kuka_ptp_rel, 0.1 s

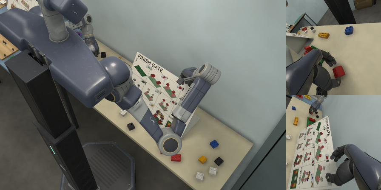R joints 77 53 -54 101 85 -102 -47, 403 -320 310, 0 0 -100, 50 87 0, 42, tips 15 18 124, 24 75 125, 6 75 125, -10 40 66, -22 39 59. L joints 63 50 -81 49 81 -96 -135, 381 374 32, 0 0 -100, 50 87 0, 42, tips 15 -18 124, 23 -76 126, 7 -76 125, -10 -40 66, -21 -39 60. Torso joints 684. Base. Camera -324 -727 1328, 44 41 -80, 68 -73 -1

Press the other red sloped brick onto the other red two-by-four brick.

L: PTP_REL {A1 -0.48, A2 -0.24, A3 0.08, A4 -0.93, A5 -0.09, A6 0.47, A7 -0.54}
L: GRIP(32.1)
L: SET_index({index_x 0.0, index_y 1.1, index_z 0.0})
L: SET_middle({middle_x 0.0, middle_y 1.0, middle_z 0.0})
